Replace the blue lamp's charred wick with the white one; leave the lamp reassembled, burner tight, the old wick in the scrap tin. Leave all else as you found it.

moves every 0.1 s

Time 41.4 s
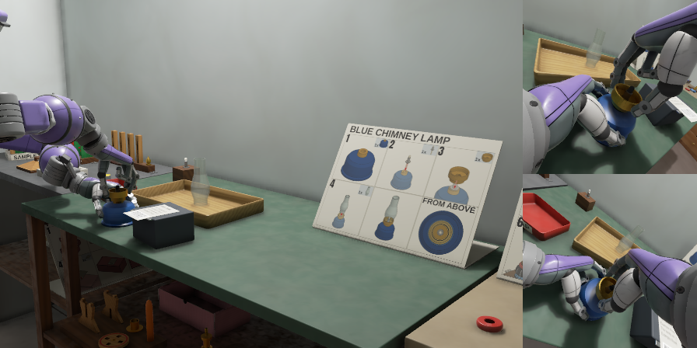C513 R402599628500600500573500569046t515516624i524576625m506577625r490543556e367539537 L402613629550555433419500441079t515501624i524407625m506406626r490457556e329582715

R500500500501475500500t499500500i500500501m500501500r500499501
R500500500500487500500t500499500i500501500
R500500500500495500500t500499500i500502500m500502500
Rt500498500i500503500m500503500
Rt500497500i500504500m500504500
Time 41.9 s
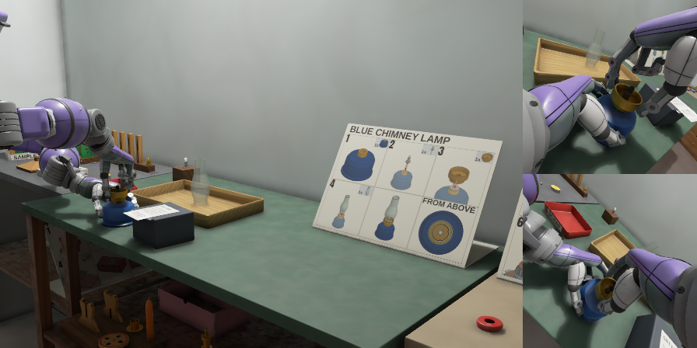C513 R402598628500600500547499588051t515513625i524578626m506579625r490542557e367542535 L402613629550555433419500441079t515501624i524407625m506406626r490457556e329582715

Rt500497500i500504500
Rm500502500
R500501500500507500500t499500500i500502500r500499504
R500501500500519500500t500501500r500498506
R500500500499531500500r500498506e503494509
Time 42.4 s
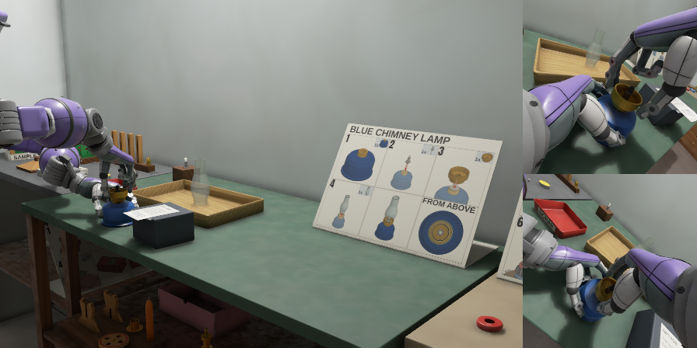C513 R402599627500600500554500584057t515510625i524582626m506582625r490542559e367540536 L402613628549555433419500441079t515501624i524407625m506406626r490457556e329582715

R501500501499541500500r500499505
R501500501500547500500
R501500501501549500500m501500500r500500502
R501499501500551500500
R502500500500552500500r500500501e510488548
